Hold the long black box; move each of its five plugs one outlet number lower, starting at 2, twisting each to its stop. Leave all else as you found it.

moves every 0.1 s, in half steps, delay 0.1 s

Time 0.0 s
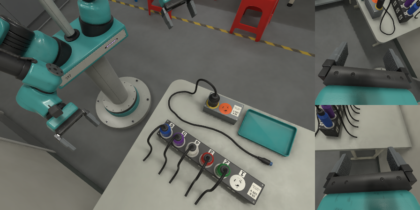C564 R423627283565552445451472417094 L506621394536562431411500454094

hold
R505502504 L500494492500502500500
R512504508501500496500 L502488478499508498500
R523508515500502494500 L504478457499514498500
R535514523500502492500 L503470438499520498500
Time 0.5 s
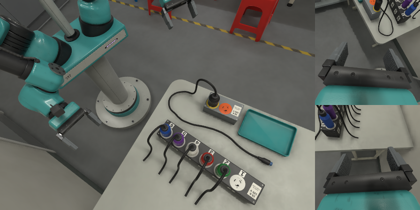C564 R425628285566551445451473417094 L506619391534561429410500457094

R544518527501502490500 L506466421497524497500
R547518530501502488500 L508468409497528497500
R549520533501502488500 L507472402497530497500
R549520533501502488500 L507476398497530497500
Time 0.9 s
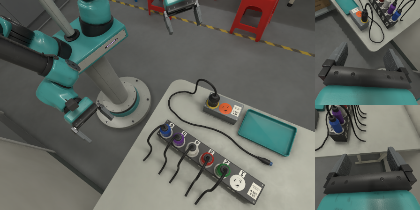C564 R434632291569546444447478418094 L508612373521559422403502476094

R549520531501502488500 L506482400499530498500
R550520529501502488500 L508488400501530498460
R550522529501502488500 L508492400502528501460
R550524527501502488500 L508498398504530499460
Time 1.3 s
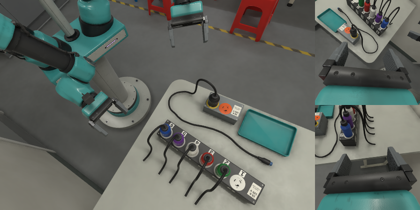C564 R445636297571541443444484419094 L510608350503558419400503499088

R552524528501502488500 L508502398506530500462
R551524525501502488500 L507508402506528500500
R550526521501502488500 L505512404507528498500
R551528519501502488500 L503518403509530496500
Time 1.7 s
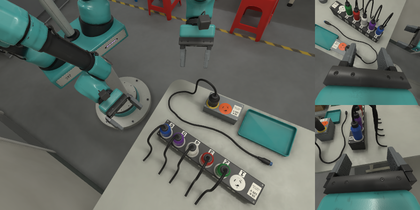C564 R457642303574534442442490419094 L511609328485562423402503521052

R552530515501502488500 L501524402511530497500
R551532511501502488500 L498532406513528498500
R544530504501502490500 L494542413514528496500
R536528498501502490500 L488552419512528493500
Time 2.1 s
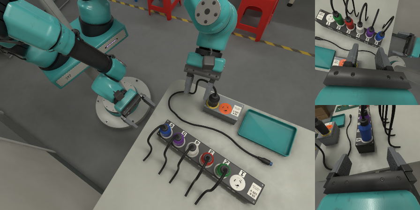C564 R468648306576528441440496420094 L511615307470569435410501543046

R527524493500502492500 L484554433512526495500
R519518493 L483554449510522495500
R512510495501500498500 L485546466507516496500
R505504497501500498500 L486536477505512497500
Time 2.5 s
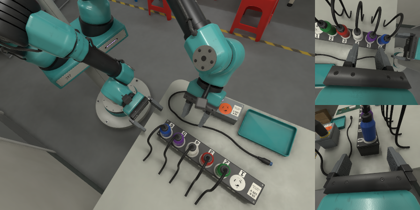C564 R474653304576525440438499421094 L508627294462576448420500559046

L493520490503506497500
L497508497
L498502499500500500500
hold
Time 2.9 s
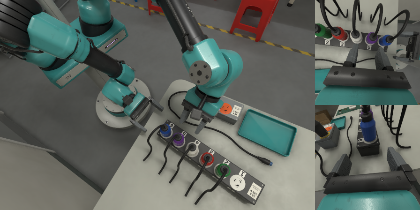C564 R474653304576524440438500421094 L507631292461578451422500563046

hold
R509502492
R522506481
R533508472
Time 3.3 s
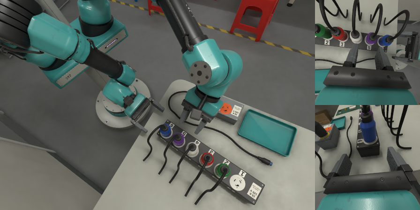C564 R476653303576524440438500421094 L507631292460578451422500563046

R540510468500498500500
R540510468
R532508474
R521504485
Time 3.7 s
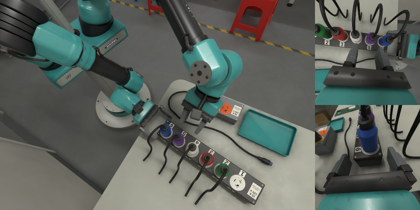C564 R484655296577524441439500421094 L507631292460578451422500563046

R510502495
hold
R500500500500500500462
hold
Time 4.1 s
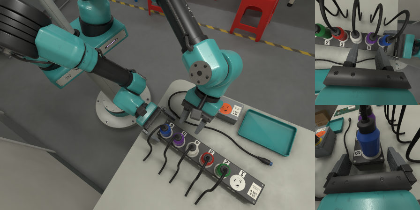C564 R486656295577524441439500421094 L507631292460578451422500563046

hold
hold
hold
hold
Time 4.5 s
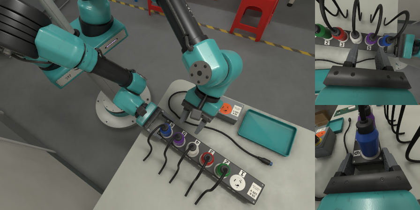C564 R486656295577524441439500421070 L507631292460578451422500563046

hold
hold
R490500507
R479500517
R463498529
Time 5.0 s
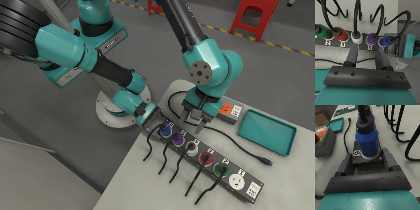C564 R484656296577524441439500421070 L507631292460578451422500563046

R453498534
R445498540
R442498544
R439498545
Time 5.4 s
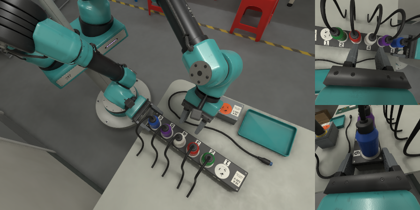C564 R474656304577524441439500421070 L507631292460578451422500563046

R439498545
R444498542
R450498538
R461498528
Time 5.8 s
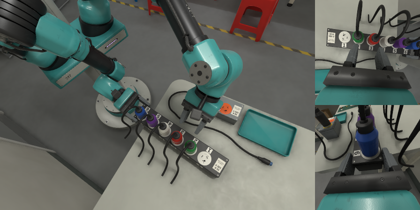C564 R461656314577524441439500421070 L507631292460578451422500563046

R474498519
R487498509
hold
hold
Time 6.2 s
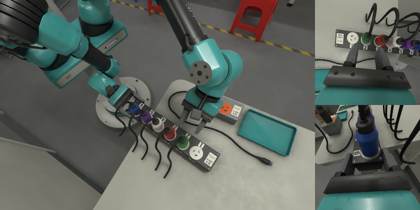C564 R456656317577524441439500421070 L507631292460578451422500563046

R499498502
hold
hold
L494512492
L487524482
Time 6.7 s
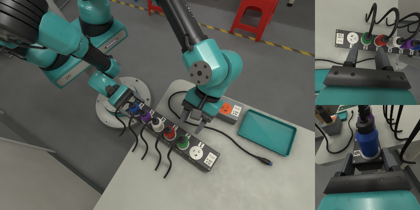C564 R456656318577524441439500421070 L507631292460578451422500563046

L477534472
L474538468500498500500
L475538466
L476534468
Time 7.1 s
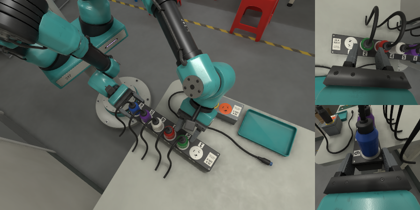C564 R456656318577524441439500421070 L502637286461578451422500562046

L480526476
L487518482
L493510490
hold
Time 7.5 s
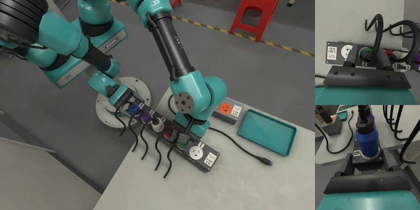C564 R456656318577524441439500421070 L498643280461578451422500562046

hold
L499500502500498500481
hold
L500498500500500500500
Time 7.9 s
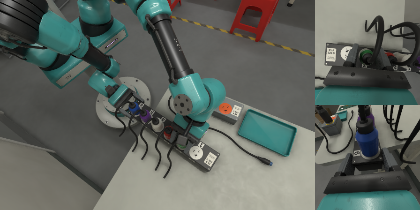C564 R456656318577524441439500421070 L498644280461578450421500562043

hold
hold
hold
L502500499500486500500
L505500497500470500500
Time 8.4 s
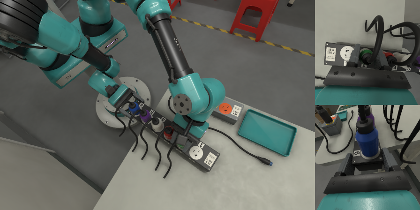C564 R456656318577524441439500421070 L498644280461578450421500561037

L505500497500464500500
L505500497500462500500
L505500497500462500500
L504498499500466500500
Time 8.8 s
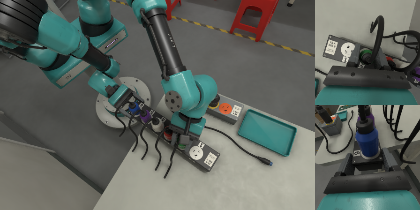C564 R456656318577524441439500421070 L498644280474577442409500541037

L502496499500480500500
L502494501502492501500
L502488501
L500486500
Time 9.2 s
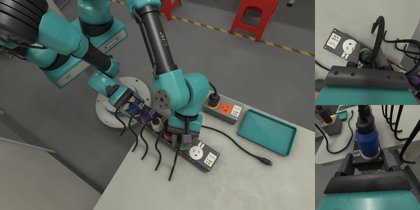C564 R456656318577524441439500421070 L499643279483578439403499526037

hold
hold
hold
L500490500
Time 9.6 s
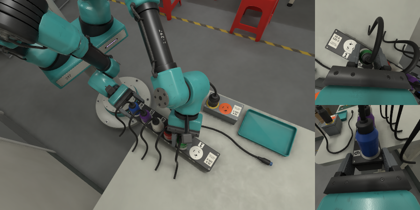C564 R456656318577524441439500421070 L499641279484578439403499525037

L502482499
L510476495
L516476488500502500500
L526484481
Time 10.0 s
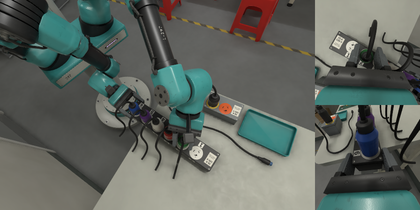C564 R456656318577524441439500421070 L500637279483578439403499526040

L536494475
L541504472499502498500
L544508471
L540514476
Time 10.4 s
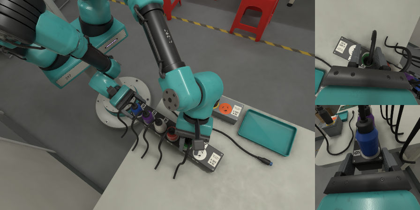C564 R458656316578524442441500420070 L505636274481578440404498528033

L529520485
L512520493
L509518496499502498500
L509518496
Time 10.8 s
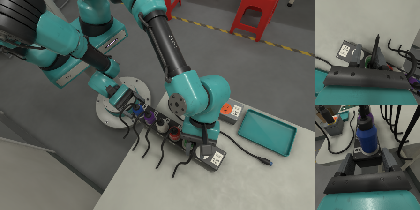C564 R457656317579523443441500419070 L509636272482578440404499527031

L509518496499502498506
L509518496499502498515
L504512499
L494504500
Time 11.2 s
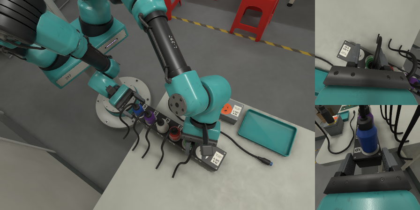C564 R457656317579523443441500419070 L510636272483578440404499527043

R491502502 L478494510498500499500
L472484523
L476484539
L488494551
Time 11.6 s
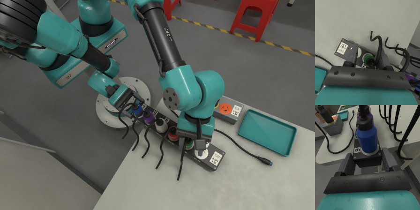C564 R456656318578524442440500420070 L505634275483578439404500526046

L499500556500498500500
L507504554
L511504543
L510504532500500500500
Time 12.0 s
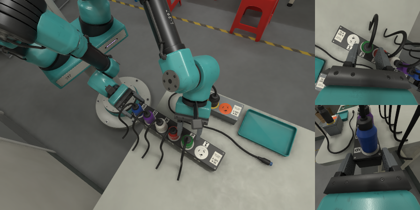C564 R456656318578524442440500420070 L505634287484578439403500525046

L505502518
L502500507
hold
L500500500
R496502499500502500510
